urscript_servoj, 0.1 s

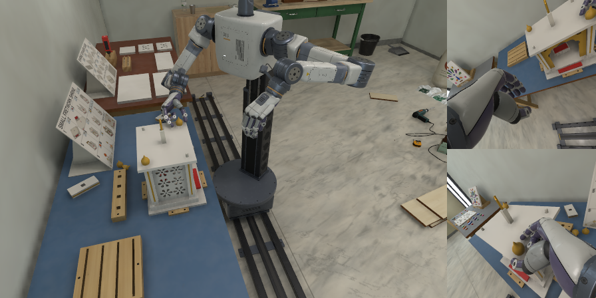R joints 32 22 -46 116 14 -59 99, 554 43 249, 24 82 -51, 96 -28 0, 29, tips 15 17 124, 15 79 126, 7 43 74, -10 40 67, -21 39 59. L joints 68 84 -56 113 87 -66 9, 500 381 328, 0 0 -100, -94 34 0, 32, tips 15 -23 124, 21 -70 126, 4 -70 125, -13 -70 121, -27 -73 109. Torso joints 765. Base. Camera 1185 823 895, -59 -51 -63, -64 77 -1
servoj([0.5563, 0.3900, -0.8079, 2.0311, 0.2363, -1.0219, 1.7255]) # right
rq_move(179) # right
set_thumb([0.015, 0.017, 0.124]) # right
set_index([0.015, 0.079, 0.126]) # right
set_middle([0.007, 0.043, 0.074]) # right
set_ring([-0.010, 0.040, 0.067]) # right
set_little([-0.021, 0.039, 0.059]) # right
servoj([1.1782, 1.4627, -0.9705, 1.9659, 1.5153, -1.1439, 0.1542]) # left
rq_move(170) # left
set_thumb([0.015, -0.023, 0.124]) # left
set_index([0.021, -0.070, 0.126]) # left
set_middle([0.004, -0.070, 0.125]) # left
set_ring([-0.013, -0.070, 0.121]) # left
set_little([-0.027, -0.073, 0.109]) # left
set_torso([0.765])
set_base([0.000, 0.000, 0.0000])

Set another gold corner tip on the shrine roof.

servoj([0.5578, 0.3906, -0.8079, 2.0298, 0.2424, -1.0241, 1.7245]) # right
rq_move(183) # right
set_thumb([0.015, 0.018, 0.124]) # right
set_index([0.014, 0.076, 0.126]) # right
set_ring([-0.010, 0.041, 0.067]) # right
servoj([1.1783, 1.4614, -0.9706, 1.9639, 1.5153, -1.1444, 0.1533]) # left
set_base([0.000, 0.000, 0.0001])
